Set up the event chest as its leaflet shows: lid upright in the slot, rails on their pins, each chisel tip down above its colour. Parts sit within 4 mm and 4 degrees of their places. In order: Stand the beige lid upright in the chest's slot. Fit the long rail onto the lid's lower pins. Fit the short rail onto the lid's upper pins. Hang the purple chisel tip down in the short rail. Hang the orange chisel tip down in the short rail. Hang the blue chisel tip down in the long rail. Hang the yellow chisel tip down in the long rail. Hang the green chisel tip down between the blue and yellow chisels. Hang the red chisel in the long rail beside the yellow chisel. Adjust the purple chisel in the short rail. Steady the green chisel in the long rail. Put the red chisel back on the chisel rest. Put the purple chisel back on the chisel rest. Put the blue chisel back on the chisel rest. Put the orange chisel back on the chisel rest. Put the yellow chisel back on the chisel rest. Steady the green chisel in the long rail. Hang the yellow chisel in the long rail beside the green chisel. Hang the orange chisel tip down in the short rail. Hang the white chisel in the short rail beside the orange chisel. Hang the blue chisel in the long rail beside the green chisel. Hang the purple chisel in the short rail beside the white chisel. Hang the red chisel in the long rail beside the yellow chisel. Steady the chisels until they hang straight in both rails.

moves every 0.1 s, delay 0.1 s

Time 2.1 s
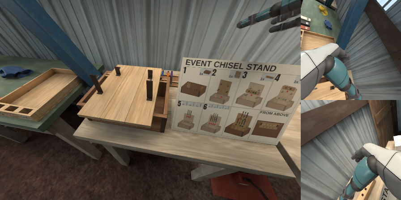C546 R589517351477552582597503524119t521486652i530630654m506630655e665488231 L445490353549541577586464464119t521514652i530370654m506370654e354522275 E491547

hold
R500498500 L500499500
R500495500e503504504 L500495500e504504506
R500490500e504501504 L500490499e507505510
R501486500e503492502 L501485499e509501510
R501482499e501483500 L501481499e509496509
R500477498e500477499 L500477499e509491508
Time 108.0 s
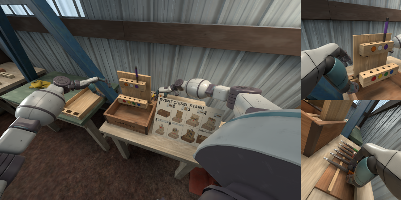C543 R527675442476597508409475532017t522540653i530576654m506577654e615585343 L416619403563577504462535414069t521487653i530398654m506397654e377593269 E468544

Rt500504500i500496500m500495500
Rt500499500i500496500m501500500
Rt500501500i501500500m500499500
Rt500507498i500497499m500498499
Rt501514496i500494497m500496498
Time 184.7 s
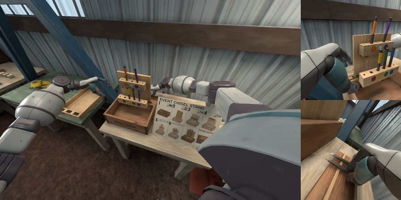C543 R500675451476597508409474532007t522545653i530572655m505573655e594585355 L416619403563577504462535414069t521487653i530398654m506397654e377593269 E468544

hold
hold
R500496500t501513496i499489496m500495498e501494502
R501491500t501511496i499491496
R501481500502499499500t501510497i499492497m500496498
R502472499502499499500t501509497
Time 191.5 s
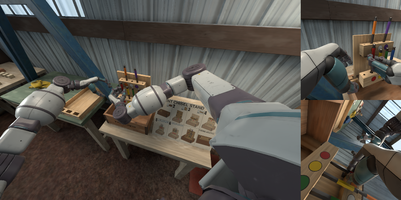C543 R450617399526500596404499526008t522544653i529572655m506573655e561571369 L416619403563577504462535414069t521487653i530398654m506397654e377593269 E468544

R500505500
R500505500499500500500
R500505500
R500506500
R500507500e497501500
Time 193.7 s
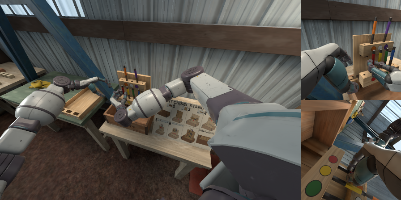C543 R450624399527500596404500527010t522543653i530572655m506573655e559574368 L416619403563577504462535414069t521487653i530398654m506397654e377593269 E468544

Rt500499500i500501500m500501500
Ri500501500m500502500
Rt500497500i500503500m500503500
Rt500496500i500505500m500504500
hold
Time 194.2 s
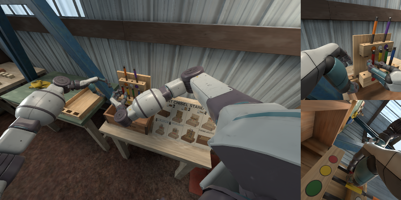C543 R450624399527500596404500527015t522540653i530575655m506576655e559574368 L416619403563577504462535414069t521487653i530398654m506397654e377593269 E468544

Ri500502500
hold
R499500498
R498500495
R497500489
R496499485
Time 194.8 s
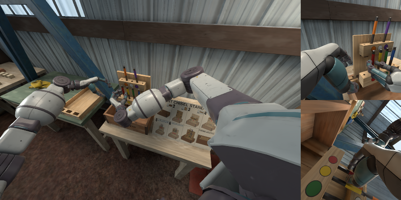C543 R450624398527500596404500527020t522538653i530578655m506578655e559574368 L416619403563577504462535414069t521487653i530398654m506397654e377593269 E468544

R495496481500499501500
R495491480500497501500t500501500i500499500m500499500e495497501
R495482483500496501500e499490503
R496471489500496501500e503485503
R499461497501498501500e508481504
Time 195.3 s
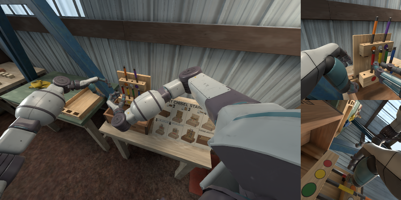C543 R447620389524501597403499524019t522539653i530578655m506578655e557574368 L416619403563577504462535414069t521487653i530398654m506397654e377593269 E468544

R503454504502499501500e511476504
R509451511502500501500e518474504
R515452515503501501500e524474502
R520459517503501501500e527477500
R520467516503501501500e527480499
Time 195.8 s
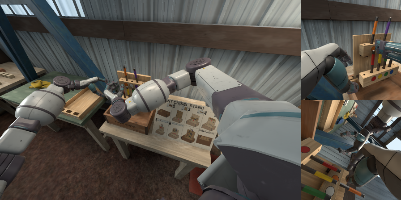C543 R450598392522499598402496522018t522539653i530577655m506577655e565562370 L416619403563577504462535414069t521487653i530398654m506397654e377593269 E468544

R517478513
R512485508
R506492504501500500500
hold
hold
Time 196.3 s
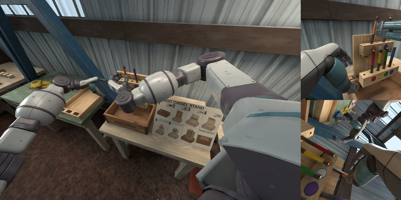C543 R457586397523496597403495522018t522539653i530577655m506577655e574556369 L416619403563577504462535414069t521487653i530398654m506397654e377593269 E468544

hold
R501501502502500500500
R502502504504500500500
R503503508504500499500
R502502511504500499500
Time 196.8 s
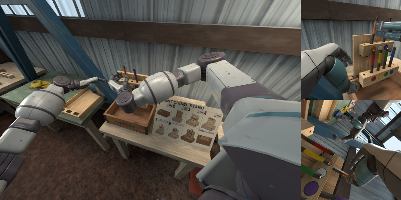C543 R458587398523493597403494522018t522539653i530577655m506577655e575556369 L416619403563577504462535414069t521487653i530398654m506397654e377593269 E468544

R503501512
R503500512
R502498511
R501498508e502495500
hold
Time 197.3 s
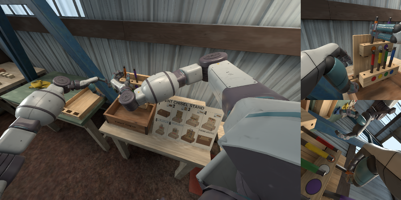C543 R459587404523490597403494522018t522539653i530577655m506577655e577556369 L416619403563577504462535414069t521487653i530398654m506397654e377593269 E468544

hold
R500500500
Rt500504500i500494500m500496500
Rt500505500i500493500m500494500
Rt500505500i500492500m500494500
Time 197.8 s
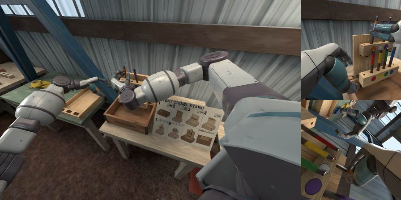C543 R459587405522490597403494522014t522541653i530574655m506575655e577555369 L416619403563577504462535414069t521487653i530398654m506397654e377593269 E468544

Rt500505500i500498499m500494500
Rt500500499m500494500
Rt500507498i500492498m500498499
Rt501514495i500488497m500497497
Rt501519494i500486496m501496497
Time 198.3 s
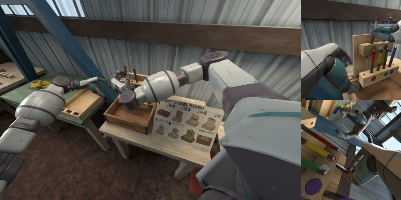C543 R459587405522490597403494522008t522542654i530570655m506570655e577555369 L416619403563577504462535414069t521487653i530398654m506397654e377593269 E468544

hold
Rt501509497i499492497
Rt501508497i499492496m500498499
Rt500494503i500500501m499502502
Rt500497503m499499502
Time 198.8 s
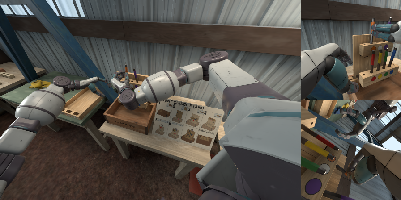C543 R459587405522490597403494522000t521552651i530565654m506565653e577555369 L416619403563577504462535414069t521487653i530398654m506397654e377593269 E468544

Rt500500501i500499500
Rt500502500m501500500
R500500500499500500500t501500500i500501500m500503500
R500500500498500501500t500495500i500506500m500507500
R500499499496500502500t500491500i500511500m500510500
R500499499494499503500t500491500i500511500m500509500
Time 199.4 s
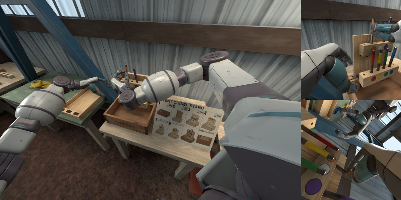C543 R459587405523491597403494522000t521548653i530567655m506569655e577555369 L416619403563577504462535414069t521487653i530398654m506397654e377593269 E468544

R501499499493499503500i500507500m500505500
R501499500493499503500i500502500
R501499500494499503500
R500499501494500503500
R501500504495500502500
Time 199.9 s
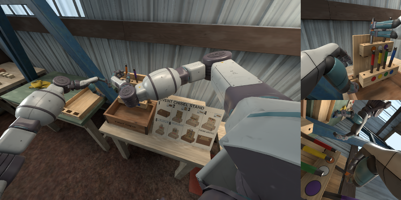C543 R459587405521503598403491522018t521539653i530577655m506577655e580554368 L416619403563577504462535414069t521487653i530398654m506397654e377593269 E468544

R502500508
R503501510
R502501509
R501500506
hold
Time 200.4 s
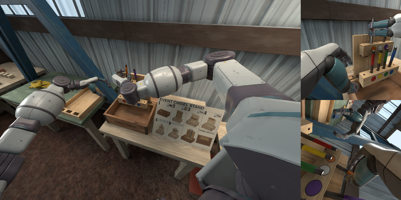C543 R460587408521507597403491522018t521539653i530577655m506577655e582554367 L416619403563577504462535414069t521487653i530398654m506397654e377593269 E468544

hold
hold
Rt500503500i500498500m500497500
R500498500t500506500i500495500m500495500
R500496500i500495500m500495500e500494501
R500493500t500505500i500495500m500495500
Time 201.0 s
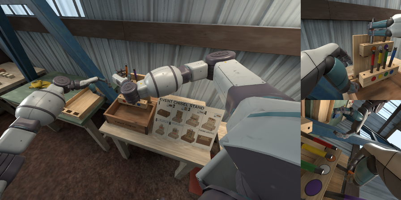C543 R460587408521507597403491522013t521542653i530575655m506575655e583554367 L416619403563577504462535414069t521487653i530398654m506397654e377593269 E468544

R499488499501500499500t500503499i500498499m500499499
R498485498502500497500t501509497i500495498m500498498
R497484497503500495500t501514495i499493497m500497498
R496485497503500494500t501514495i499492497m500496498
R495487497503500494500t501514495i499491497m500495498
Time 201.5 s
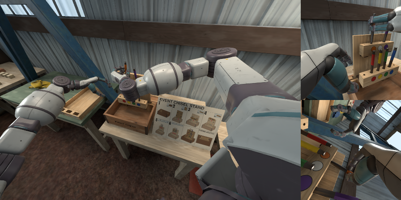C543 R460581408521504598403494522008t522544653i530572654m506573654e582550368 L416619403563577504462535414069t521487653i530398654m506397654e377593269 E468544

R496489498503500495500t501513496i500491497
R498494498502500497500
R499497499
hold
hold
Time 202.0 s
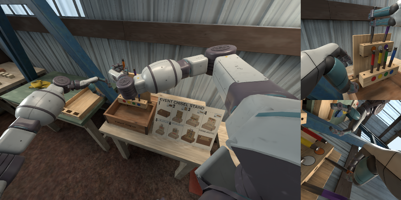C543 R458576407521499598402500521008t522544653i530572654m505572654e580548368 L416619403563577504462535414069t521487653i530398654m506397654e377593269 E468544

R500501501500501499500
R499503501500501498500t500511497i500493498m501497499
R499506501500501497500t500510497i500494498e496497501
R499508501t500509497i500495498m500498499
R500509501499500499500
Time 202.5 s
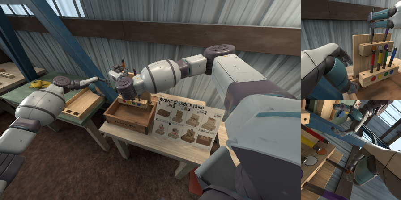C543 R458578407522499597403503523008t522544653i530572654m506572654e579548369 L416619403563577504462535414069t521487653i530398654m506397654e377593269 E468544

R500512501499500499500t500508498i499496499
R501511501
R500510501m500498500
R500509500499500500500
R500507500t500507498
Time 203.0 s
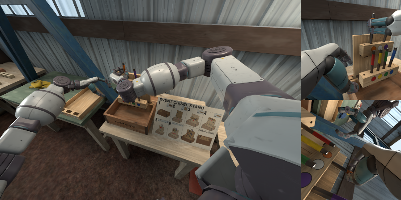C543 R458583408523499597403504523009t522544653i529573655m506573654e578550369 L416619403563577504462535414069t521487653i530398654m506397654e377593269 E468544

R500503500
hold
hold
R501502499
R501504498501500501500t500505498i500496499
R501504498t500502500i500499500m500499500
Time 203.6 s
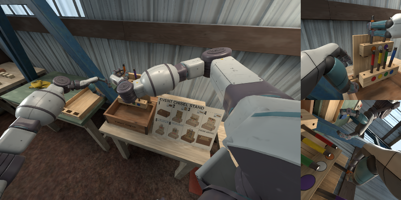C543 R458586408523500597403503523009t521544653i529573655m506573655e578551369 L416619403563577504462535414069t521487653i530398654m506397654e377593269 E468544

Rt500499500i500501500m500501500
R500500499
Ri500501500m500502500
Rt500499500i500501500
Rt500497500i500503500m500503500
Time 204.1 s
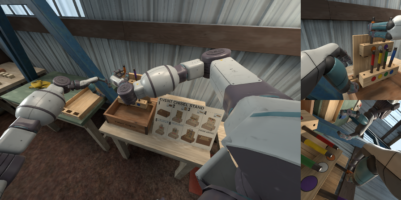C543 R458586407523499597403503523012t522542653i529574655m506574655e578552369 L416619403563577504462535414069t521487653i530398654m506397654e377593269 E468544

R500501498t500494500i500506500m500506500
R499500494i500504500m500505500e495498501
R497500487e493499502
R497500481501500500500t500501500i500498500m500498500e491502502
R500503475503500500500t500502500e493506501
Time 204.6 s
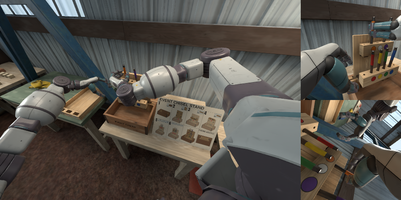C543 R457586403522499597403503522023t521537653i529579655m505580655e577551369 L416619403563577504462535414069t521487653i530398654m506397654e377593269 E468544

R505505473504500500500e496508500
R515506475506501500500e501509499
R525509479507504499500e506511498
R531508486508507499500e507510498
R530504493508509498500
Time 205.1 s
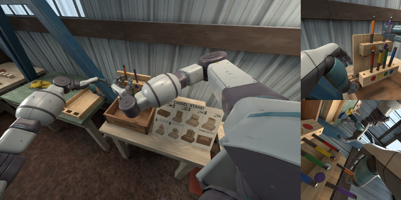C543 R464589391525490596403502525019t521538653i529577655m506577655e576556369 L416620403563577504462535414069t521487653i530398654m506397654e377593269 E468544

R523503498506509498500
R515502500503507498500
R507499501502505499500
R503500501
hold
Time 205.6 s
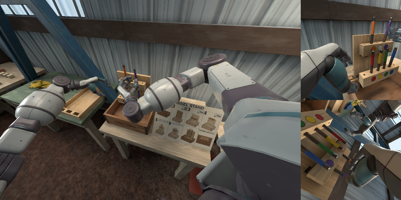C543 R474589390535483592407502536019t521538653i529577655m506577655e578558368 L416619403563577504462535414069t521487653i530398654m506397654e377593269 E468544

hold
R501499502
R502499505501499501500
R504498509
R506498512501499501500
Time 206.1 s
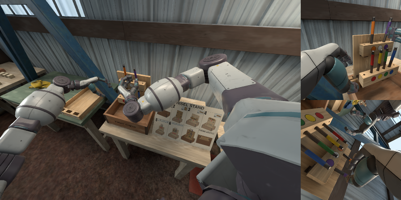C543 R474589392535482592407501536019t521538653i529577655m506577655e578558368 L416619403563577504462535414069t521487653i530398654m506397654e377593269 E468544

R506497513501500501500
R505497513
R504498511e506494499
R503498508
hold
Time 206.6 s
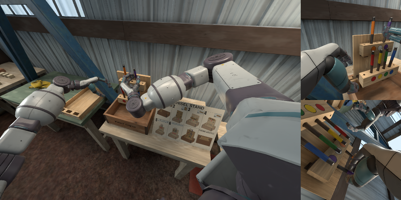C543 R477588398535481592407500536019t521538653i529577655m506577655e583557367 L416619403563577504462535414069t521487653i530398654m506397654e377593269 E468544

R500500501
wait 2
R499499499t500502500i500498500m500498500
R498498499t500505500i500494500m500494500
R498495499t500505500
R499491499t500505500i500494500m500494500
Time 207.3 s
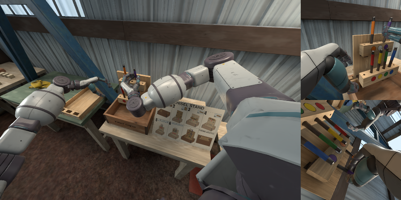C543 R477587398535481592407500536014t522540653i529575655m506575655e583556367 L416619403563577504462535414069t521487653i530398654m506397654e377593269 E468544

R501486500498500501500t500502499i500498499m500499499
R501482502494500502500t500507498i500495498m500498499
R502481505492500503500t500507498i500495498m500497499
R502481506491500504500t500505499i500496499e511485498
R503486507491500503500
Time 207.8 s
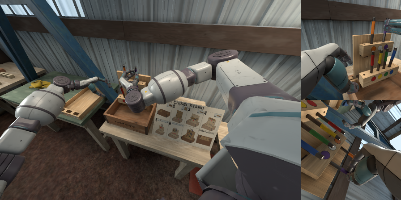C543 R477581399535488593407500536001t522548652i529568653m505570654e586553366 L416619403563577504462535414069t521487653i530398654m506397654e377593269 E468544

R502488506493500502500t500502500
R501494504496500501500t500503499i500498500
R501498501498500501500t499498501i500501501m500498501
R500500500t500501501i500498501m500497501
Rt500501501
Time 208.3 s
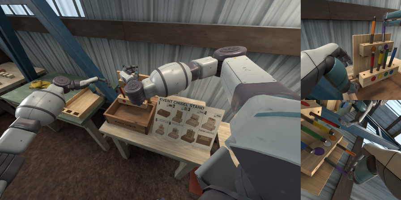C543 R478576401536499593407500536000t522550652i530567654m506567654e589548366 L416619403563577504462535414069t521487653i530398654m506397654e377593269 E468544

Rt500503501
Rt500504499i500496499m500497499
R500500499t501506498i500496498
R499500496t501502499i500499499m500501500
R497500492t500497500i500504500m500506501
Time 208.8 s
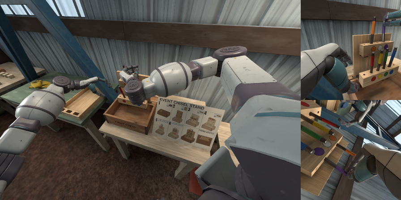C543 R478576401536499593407500536000t521551653i530565655m506563654e589548366 L416619403563577504462535414069t521487653i530398654m506397654e377593269 E468544

R494501485t500494500i500505500m500508500
R491504480501498500500t500498500i500501500m500503500
R486510476502496499500t500496500i500503500m500504500
R482518475502494499500t500494500i500506500m500506500e480510505
R478528477503493499500t500492500i500508500m500508500e478514505
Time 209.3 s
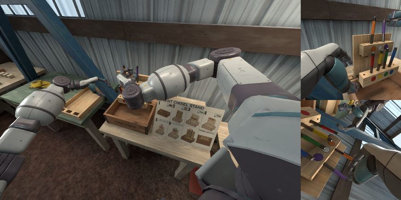C543 R474578393533498594406500533003t521547653i530569654m505570654e585551367 L416619403563577504462535414069t521487653i530398654m506397654e377593269 E468544

R476539481503491500500e478519504
R475549486503491499500e478525502
R476556490502492499500e478529501
R480558496501495499500e478530499
R486559500e480529498
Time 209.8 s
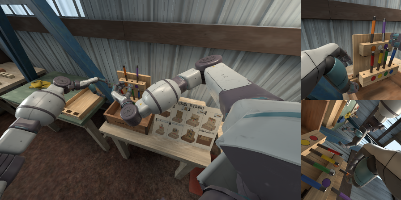C543 R461598384520493598402500520018t521539653i530577655m505578654e573561369 L416619403563577504462535414069t521487653i530398654m506397654e377593269 E468544

R492554505499501499500e483527497
R496544507499502499500e487522496
R499531508499502499500e492515497
R501520506499502500500e495509498
R501509503
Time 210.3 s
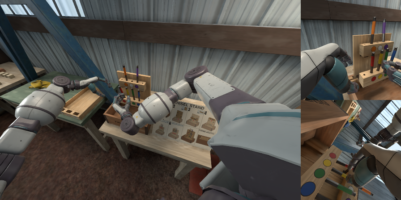C543 R457623386521493598402501521018t521539653i530577655m505578654e565574367 L416619403563577504462535414069t521487653i530398654m506397654e377593269 E468544

hold
hold
hold
R501500503501500499500
R501500506502500498500
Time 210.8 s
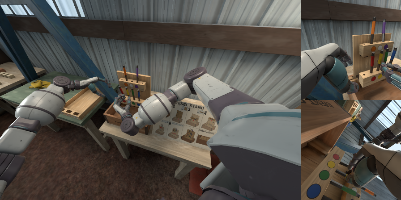C543 R458625387522494597402501522018t521539653i530577655m505578654e564575367 L416619403563577504462535414069t521487653i530398654m506397654e377593269 E468544

R502500509502500498500
R503499511502500498500
R503498513
R503498513
R503499511
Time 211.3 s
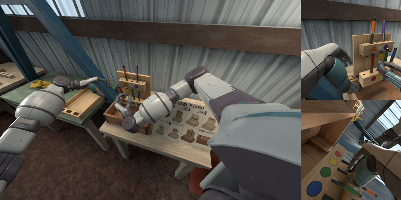C543 R459625392522490597403503522018t521539653i530577655m505578654e566574367 L416619403563577504462535414069t521487653i530398654m506397654e377593269 E468544

R502500508
hold
hold
hold
Rt500502500i500499500m500498500
Rt500505500i500495500m500495500
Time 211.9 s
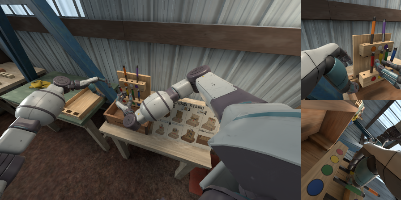C543 R459624395522490597403503522018t521539653i530577655m505578654e568573367 L416619403563577504462535414069t521487653i530398654m506397654e377593269 E468544

R500499500
Rt500504500i500495500m500495500
Rt500499500i500499500m500495500
Rt500502499i500498499m500499499
Rt501508497i500496498m501499498
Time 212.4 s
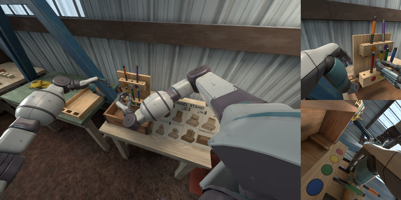C543 R459624395522490597403503522010t521542653i530573655m505572655e568573367 L416619403563577504462535414069t521487653i530398654m506397654e377593269 E468544

Rt501513496i500493497m501499498
Ri500493498m500497499
R500498500t500509498
R500495500
R500489501499500501500
